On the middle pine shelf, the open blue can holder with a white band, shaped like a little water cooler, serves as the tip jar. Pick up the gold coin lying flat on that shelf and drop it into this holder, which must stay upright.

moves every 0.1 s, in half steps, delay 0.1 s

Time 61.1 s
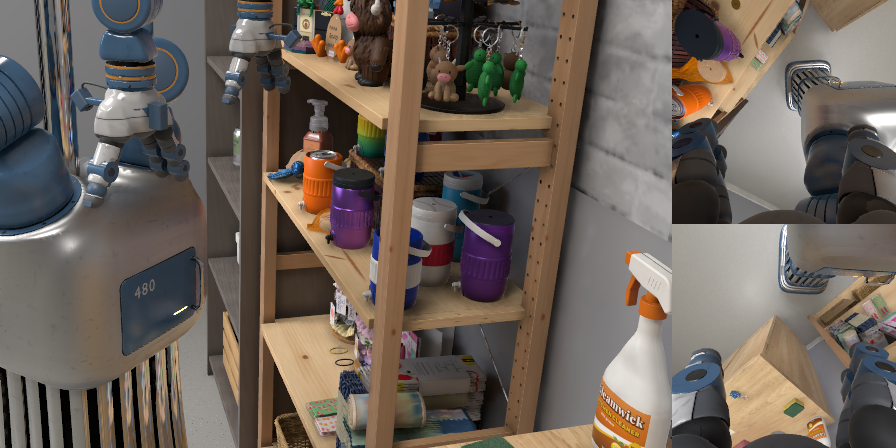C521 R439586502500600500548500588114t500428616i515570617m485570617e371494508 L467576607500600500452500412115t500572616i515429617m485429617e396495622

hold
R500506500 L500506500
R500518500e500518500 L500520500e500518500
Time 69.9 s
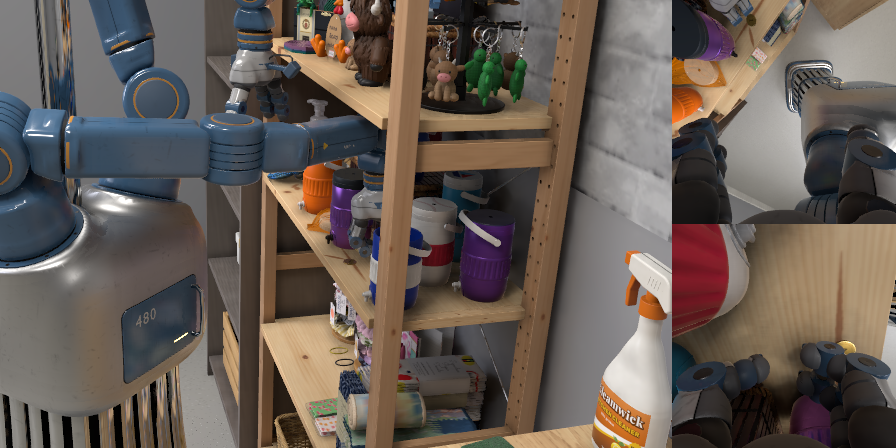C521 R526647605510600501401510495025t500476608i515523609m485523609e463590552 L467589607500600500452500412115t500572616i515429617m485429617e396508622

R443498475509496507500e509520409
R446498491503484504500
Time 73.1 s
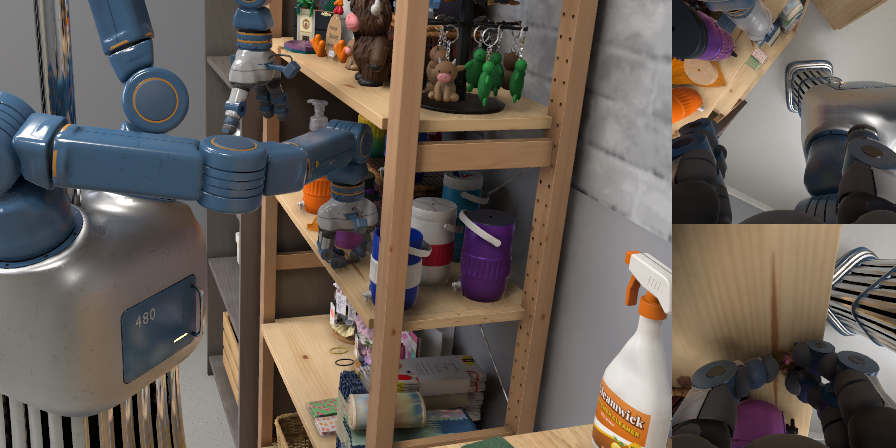C521 R511651602505600504403506477008t500484608i516516609m484512610e465594535 L467589607500600500452500412115t500572616i515429617m485429617e396508622

R498486500i499499500
R500480500
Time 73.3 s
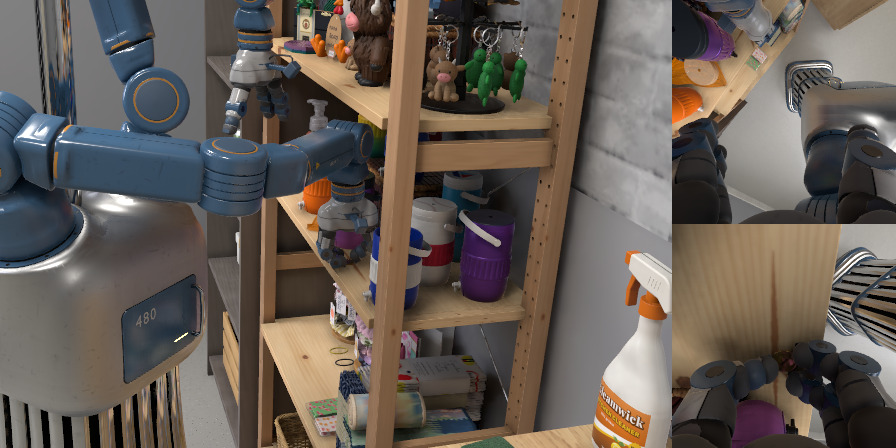C521 R511651602505600504403505477008t500484607i516517609m484513609e465595535 L467589607500600500452500412115t500572616i515429617m485429617e396508622

R500486500i498498499m501500500
R500494500
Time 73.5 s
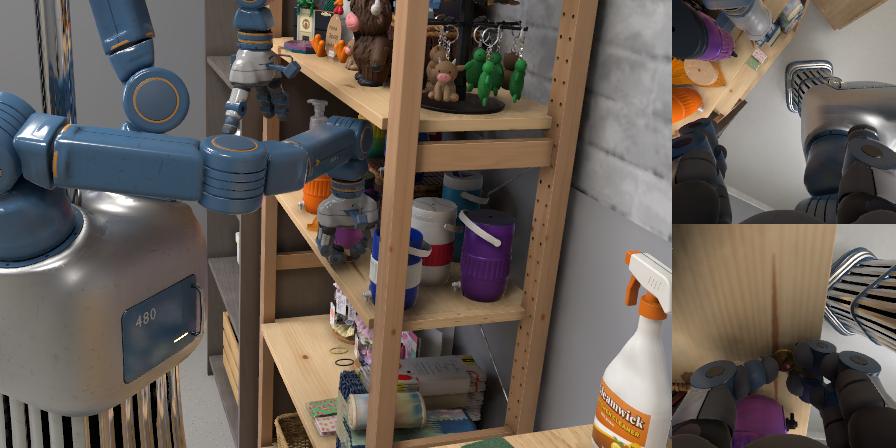C521 R511649602505600504403506477009t500484607i516517609m485513609e465594535 L467589607500600500452500412115t500572616i515429617m485429617e396508622

hold
hold
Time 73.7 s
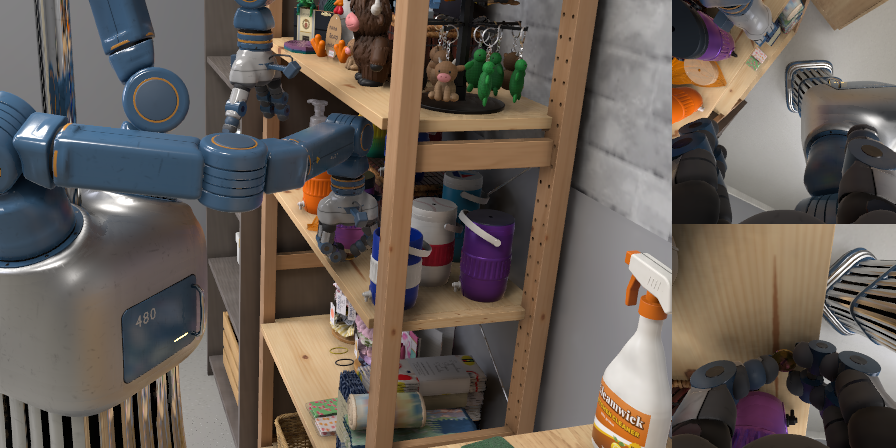C521 R511648602505600504403506477009t500484607i516517609m485513609e465593535 L467589607500600500452500412115t500572616i515429617m485429617e396508622

R500498498502500498500
R499496496503502493500
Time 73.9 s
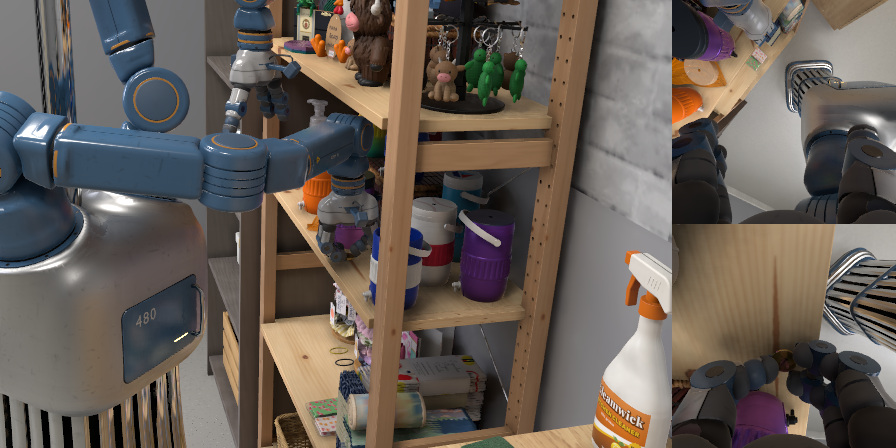C521 R511648602505600504403506477009t500484607i516517609m485513609e465593535 L467589607500600500452500412115t500572616i515429617m485429617e396508622

R501494492504506485500
R504490487505510481500
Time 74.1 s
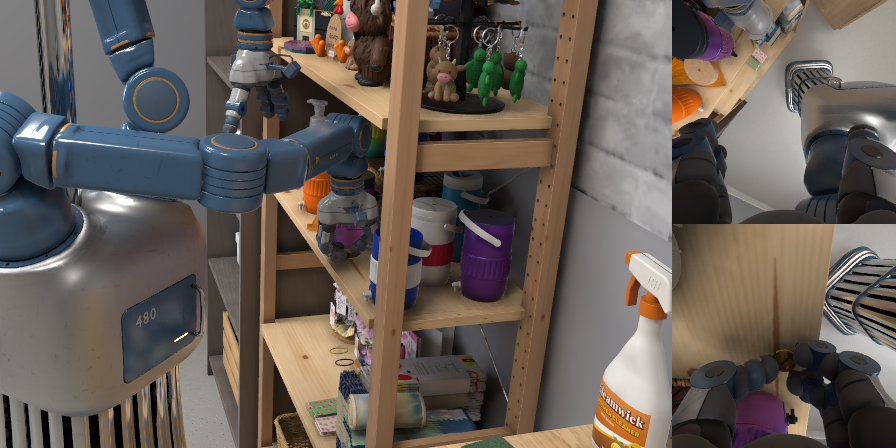C521 R511648601507600505403508478009t500484607i516517609m485513609e465593533 L467589607500600500452500412115t500572616i515429617m485429617e396508622

R505484483508512476500
R505478479509514472500e497498448
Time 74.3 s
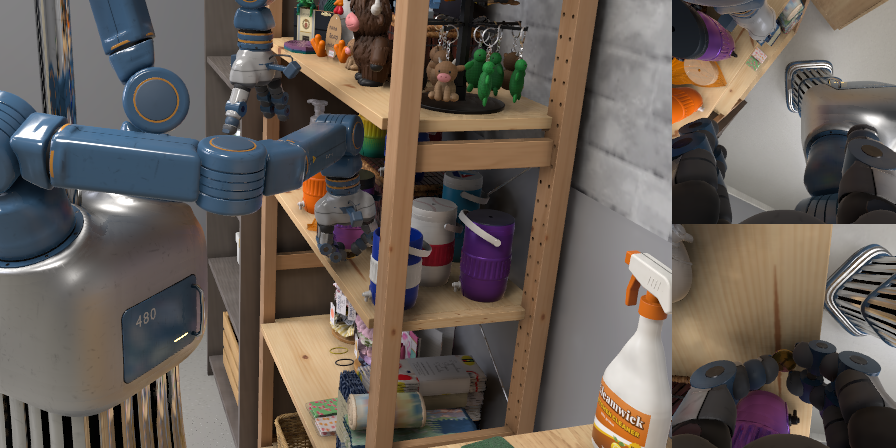C521 R511647600515599506403515482009t500484607i516517609m485513609e465593529 L467589607500600500452500412115t500572616i515429617m485429617e396508622

R504470475509516470500e495494448
R504464475509518472500e491492447
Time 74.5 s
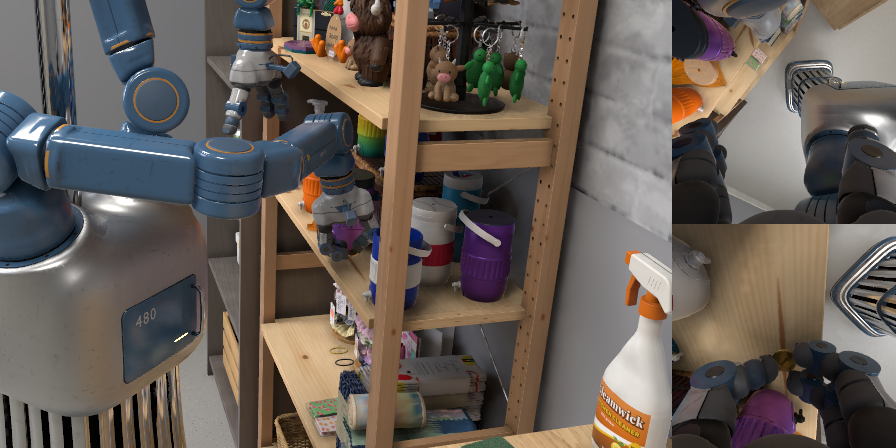C521 R512645598525596508404526487009t500484607i516517609m485513609e465592523 L467589607500600500452500412115t500572616i515429617m485429617e396508622

R507456470509520472500e492486451 Le500498500
R510450464509520472500e489486449
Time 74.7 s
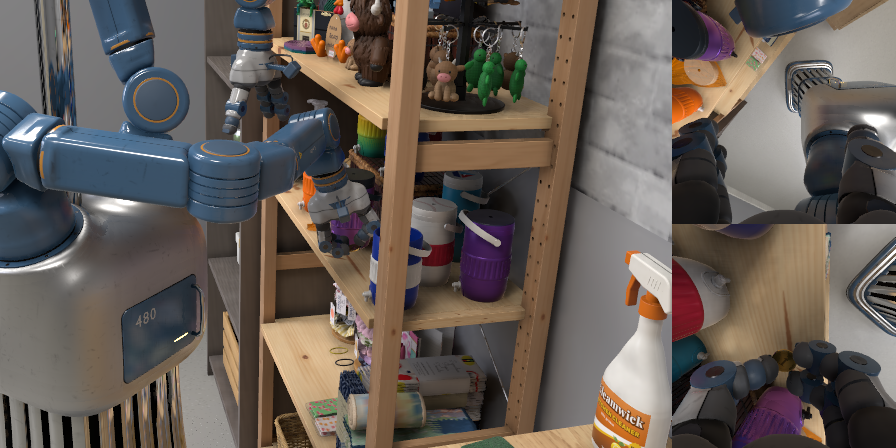C521 R512641595536593510407537495009t500484607i516517609m485513609e464591518 L467589607500600500452500412115t500572616i515429617m485429617e396507622

R513440455510520474500 Le496506501
R518428450510522474500
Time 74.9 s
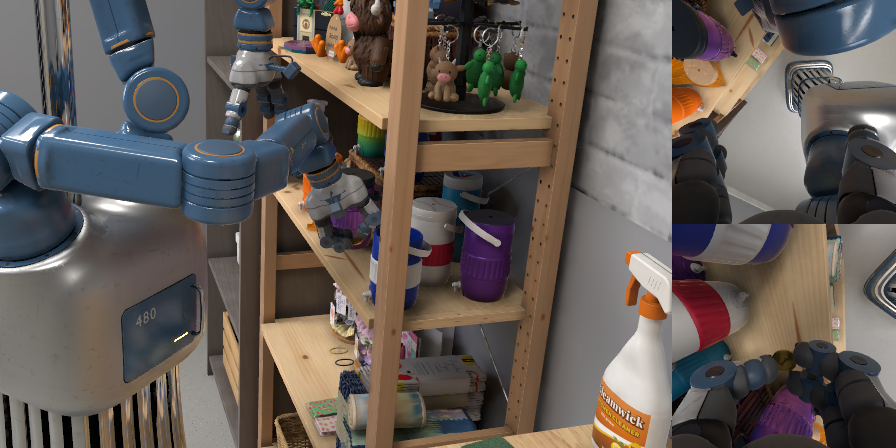C521 R513636591547588510412547503009t500484607i516517609m485513609e463590512 L467589607500600500452500412115t500572616i515429617m485429617e396507622

R523430441506522477500
R528428436505522481500
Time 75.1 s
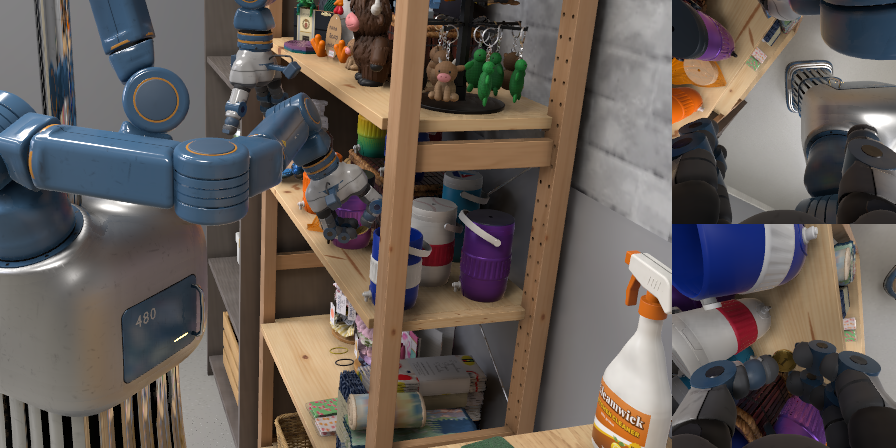C521 R515628586556582509417555512009t500484607i516517609m485513609e461587507 L467589607500600500452500412115t500572616i515429617m485429617e396508622

R531438432502522486500e483472460
R533448432500520486500e484482466 Le500500500
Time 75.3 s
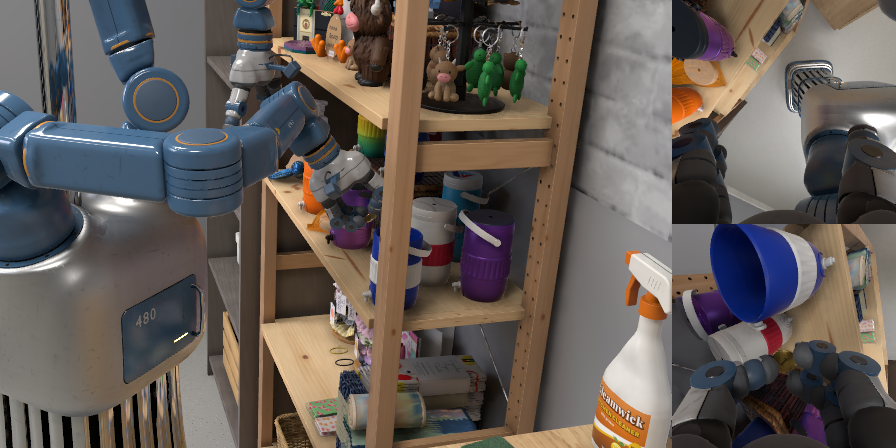C521 R518620579563578506423560520009t500484607i516517609m485513609e460583502 L467589607500600500452500412115t500572616i515429617m485429617e396508622

R532464438500516488500e487490472
R528476449498510490500e487492474
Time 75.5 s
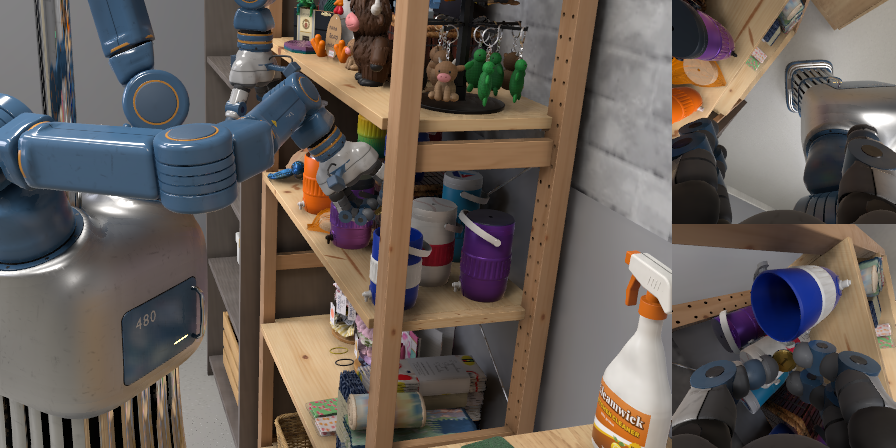C521 R521615571567574501428564526009t500484607i516517609m485513609e458581498 L467589607500600500452500412115t500572616i515429617m485429617e396509622

R522490464497508494500
R514494477
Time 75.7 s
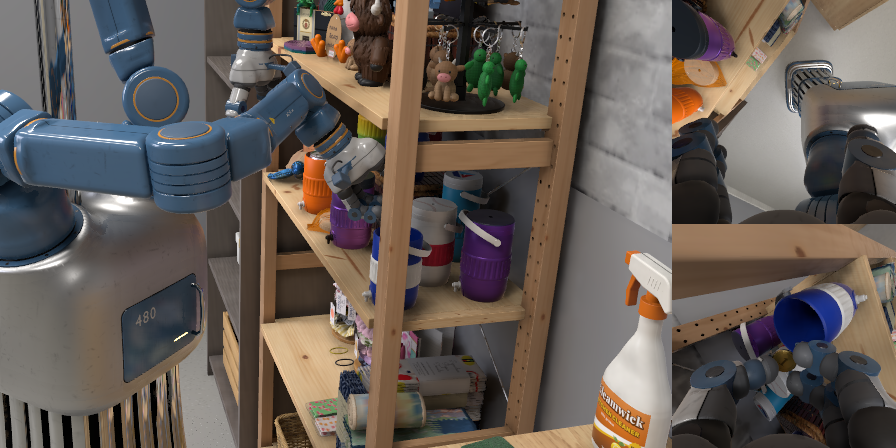C521 R524612565570572498432567529009t500484607i516517609m485513609e456580495 L467589607500600500452500412115t500572616i515429617m485429617e396507622

R506496489500502498500
hold
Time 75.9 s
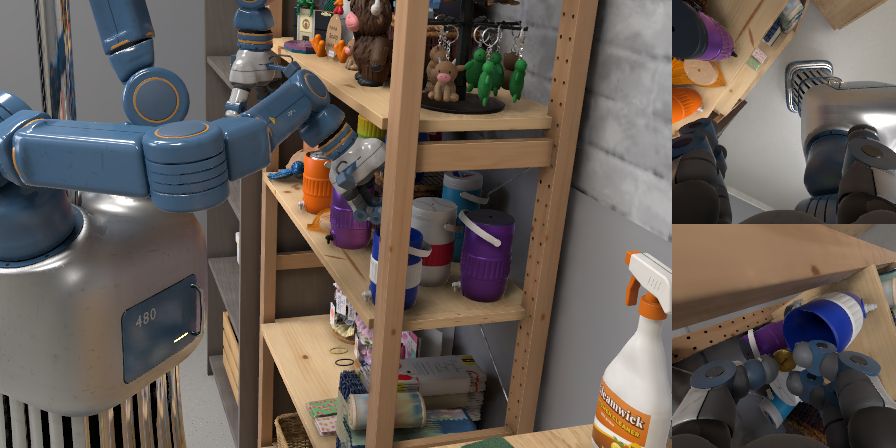C521 R526611562570571496433568530009t500484607i516517609m485513609e456579495 L467589607500600500452500412115t500572616i515429617m485429617e396508622

hold
hold
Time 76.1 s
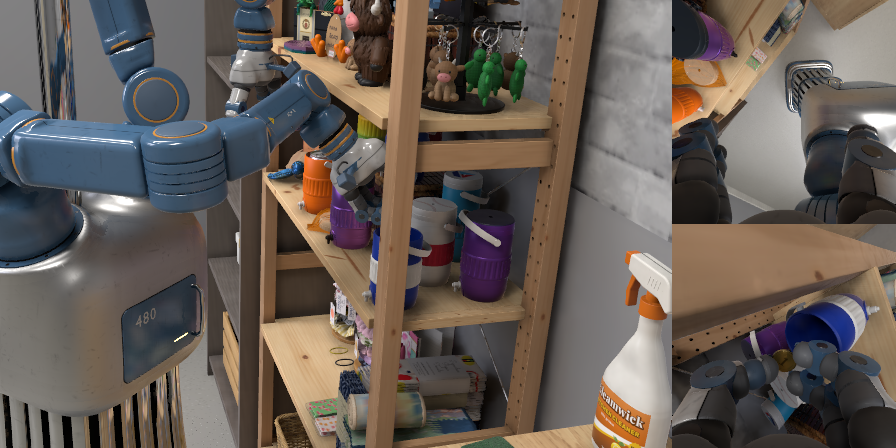C521 R526611562571571496433568530009t500484607i516517609m485513609e456579494 L467589607500600500452500412115t500572616i515429617m485429617e396508622

Ri499499499
Rt500500499i500499500m500499500
Rt500499500i500501500m500501500
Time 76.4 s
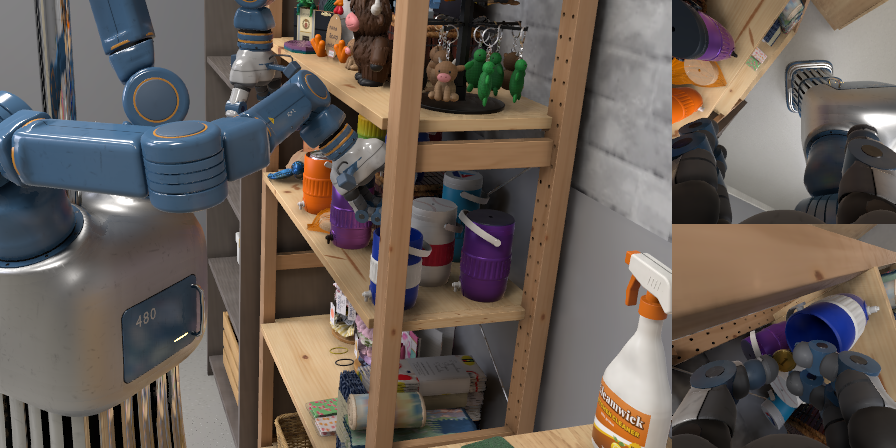C521 R526611562571571496433568530009t500484607i516517609m485513609e456579494 L467589607500600500452500412115t500572616i515429617m485429617e396508622

Rt500498500i500502500m500502500
Rt500497500i500503500m500503500
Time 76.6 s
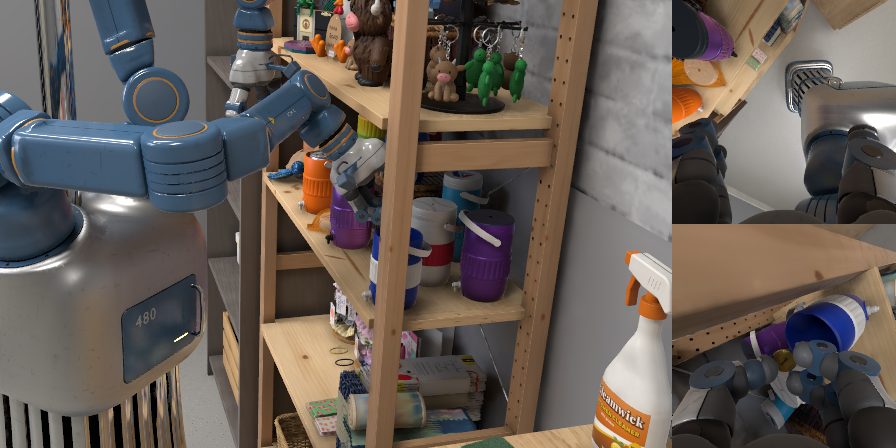C521 R526611562571571496433568530009t500483607i516517609m484513609e456579494 L467589607500600500452500412115t500572616i515429617m485429617e396508622

Rt500493500i500507500m500509500
Rt500492500i499507500m500510500
